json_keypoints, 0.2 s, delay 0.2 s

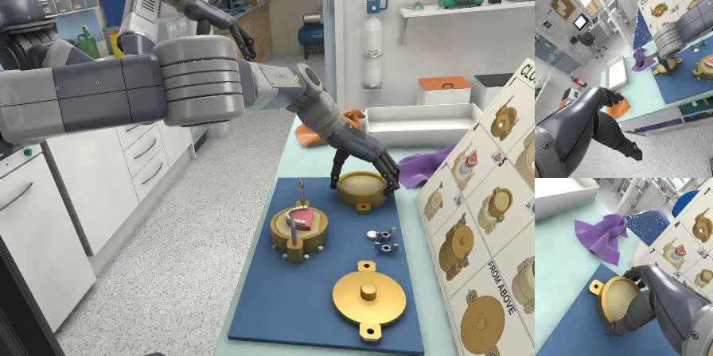R 672 -63 33, 0 0 -100, 91 -41 0, 94, tips 15 -9 123, 25 99 125, 3 100 127, -16 93 123, -29 107 101. L 460 182 261, 0 0 -100, -98 17 0, 96, tips 15 12 123, 21 -106 124, 4 -106 125, -13 -107 122, -28 -104 102. Base. Camera 365 -688 433, 16 87 -47, 97 -24 -11
{"right": {"points": [671.4, -62.9, 152.9, 619.8, -39.7, 32.8, 723.2, -86.8, 33.0], "thumb": [15.4, -8.8, 123.2], "index": [25.2, 99.1, 125.0], "middle": [2.9, 100.4, 126.5], "ring": [-16.5, 93.0, 122.7], "little": [-29.2, 106.6, 100.8]}, "left": {"points": [460.3, 182.3, 381.5, 403.2, 192.0, 261.5, 517.4, 171.9, 261.5], "thumb": [15.1, 12.0, 123.1], "index": [21.1, -105.7, 124.2], "middle": [4.0, -106.2, 125.3], "ring": [-12.6, -106.9, 121.5], "little": [-28.2, -104.4, 102.2]}, "base": [0.0, 0.0, 0.000]}

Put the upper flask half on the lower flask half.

{"right": {"points": [669.7, -62.0, 153.1, 625.2, -42.1, 33.1, 714.1, -82.5, 33.1], "thumb": [13.7, 8.7, 123.4], "index": [24.3, 87.6, 126.7], "middle": [3.2, 93.0, 127.4], "ring": [-12.3, 82.6, 122.6], "little": [-27.7, 106.9, 100.6]}, "left": {"points": [459.5, 182.2, 381.9, 402.4, 192.0, 261.9, 516.6, 171.8, 261.9]}}
